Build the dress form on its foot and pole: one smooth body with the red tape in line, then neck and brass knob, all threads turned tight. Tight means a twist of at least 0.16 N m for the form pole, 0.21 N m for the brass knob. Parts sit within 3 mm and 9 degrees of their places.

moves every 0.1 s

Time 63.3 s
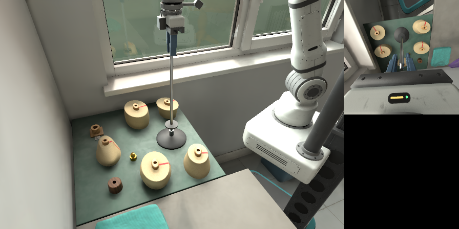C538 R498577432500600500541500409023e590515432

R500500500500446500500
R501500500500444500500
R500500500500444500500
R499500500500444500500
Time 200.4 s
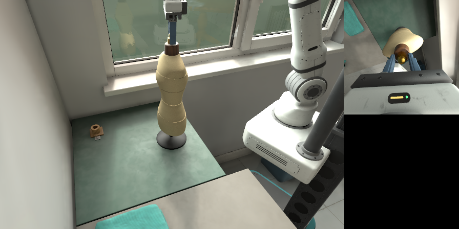C538 R498566432501600500492500600037e590515432

R500500500500444500500
R500499500500444500500
R500499500500444500500
R500500500500444500500
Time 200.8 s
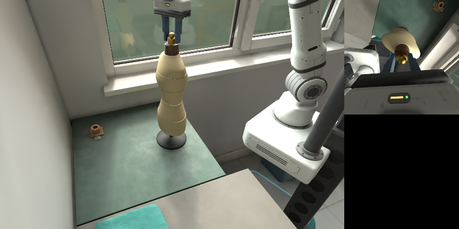C538 R498566432501600500415501553037e590515432

R501500500500444500500
R501500500500444500500
R500500500500444500500
R500500500499445500500
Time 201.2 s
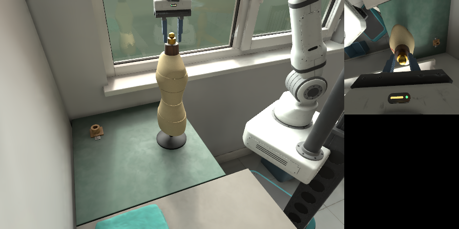C538 R498566432501600500404501473037e590515432

R500500500499445500500
R500499500500447501500
R500499500500461501500
R500500500500478500500
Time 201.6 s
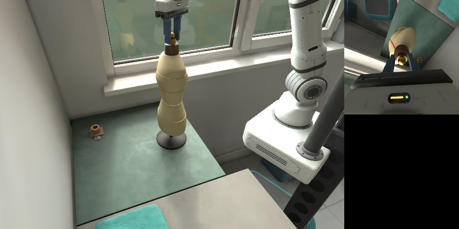C538 R498566432500600500440500420037e591515432

R500500500500491500500
R500500500
R500500500500500500500
R500500500500500500464
